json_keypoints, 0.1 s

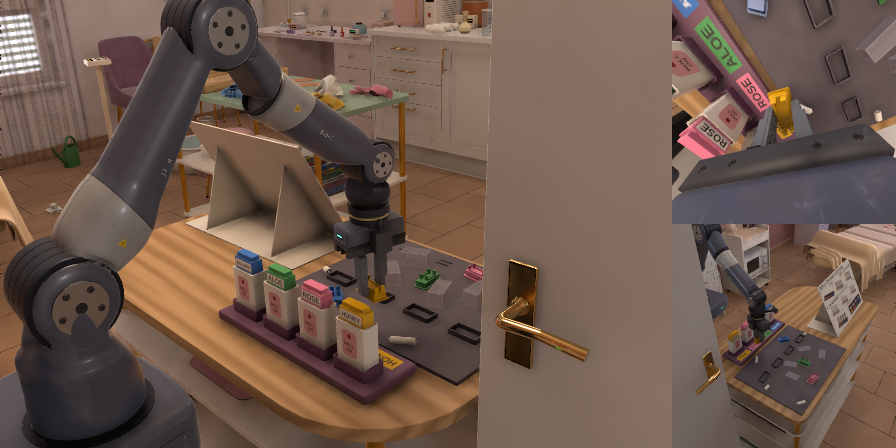R 541 -81 107, 1 0 -100, 94 -33 1, 23. Base. Camera -258 -742 647, 68 63 -38, 66 -75 -5
{"arm": {"points": [540.1, -81.8, 226.9, 520.8, -74.3, 106.7, 561.5, -88.5, 107.0]}, "base": [0.0, 0.0, 0.000]}

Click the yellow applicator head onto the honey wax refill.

{"arm": {"points": [507.8, -99.1, 259.6, 498.3, -96.4, 139.5, 517.9, -101.8, 139.6]}, "base": [0.1, 0.1, 0.000]}
